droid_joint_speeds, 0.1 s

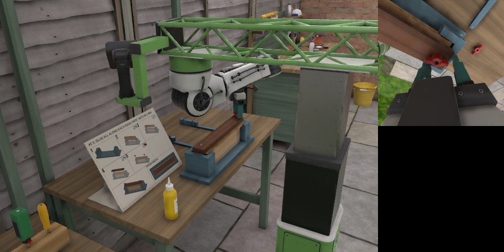R joints 117 99 -109 91 98 -70 -71, 421 -587 160, 0 -1 -100, 67 -74 1, 50. Torso joints 461. Base. Camera -242 918 800, 50 -77 -39, -85 -53 -4

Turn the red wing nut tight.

[-0.16, -0.01, 0.04, 0.13, -0.04, -0.09, -0.17, 0.47, 0.000, 0.000, 0.000, 0.00]
